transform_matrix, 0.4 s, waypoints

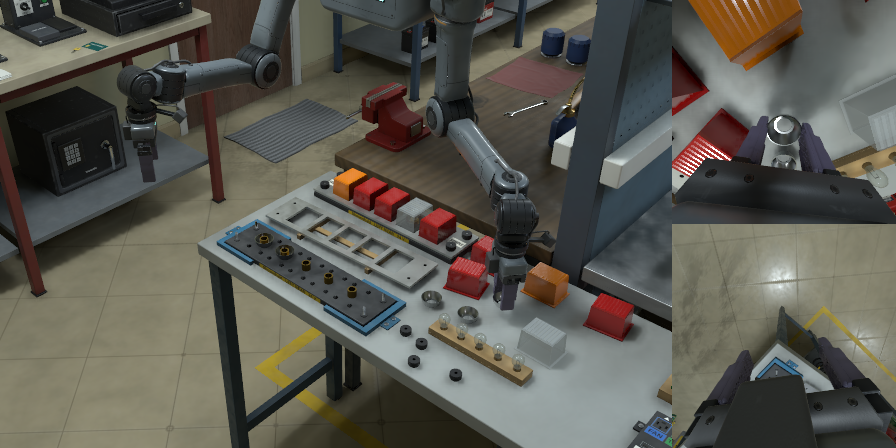R 540 -246 207, 0 0 -100, -63 -78 0, 94. L 202 535 44, 0 0 -100, 64 77 0, 44. Base. Camera 1418 1212 1154, -59 -58 -56, -69 72 -1
right matrix: 0.780 -0.626 -0.001 0.540 -0.626 -0.780 -0.003 -0.246 0.001 0.002 -1.000 0.207; gripper: 0.094
left matrix: -0.766 0.643 0.002 0.202 0.643 0.766 0.001 0.535 -0.001 0.002 -1.000 0.044; gripper: 0.044
base: 0.000 0.000 0.000

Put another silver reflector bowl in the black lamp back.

right matrix: 0.780 -0.626 0.000 0.540 -0.626 -0.780 -0.003 -0.246 0.002 0.002 -1.000 0.208
left matrix: -0.766 0.643 0.001 0.314 0.643 0.766 -0.001 0.434 -0.001 0.000 -1.000 0.090; gripper: 0.043
